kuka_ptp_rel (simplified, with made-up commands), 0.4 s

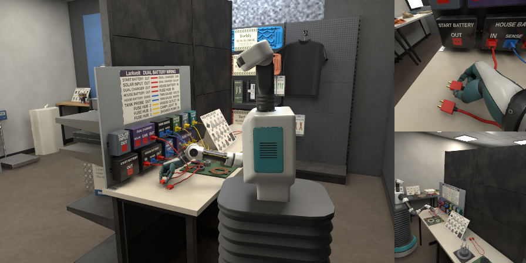R joints 4 44 105 56 -51 42, 515 -345 881, 21 61 -77, 94 -33 0, 10, tips 15 29 125, 16 63 126, 7 44 66, -10 41 59, -21 40 54. Torso joints 334. Base. Camera 17 1017 1453, 22 -95 -21, -98 -22 -2

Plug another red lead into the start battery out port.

PTP_REL {A1 0.21, A2 1.69, A3 1.43, A4 0.49, A5 -0.60, A6 1.91}
GRIP(0.0)
SET_middle({middle_x 0.1, middle_y 1.3, middle_z -2.3})
SET_ring({ring_x 0.1, ring_y 0.3, ring_z -1.2})
SET_little({little_x -0.6, little_y 0.5, little_z -2.3})
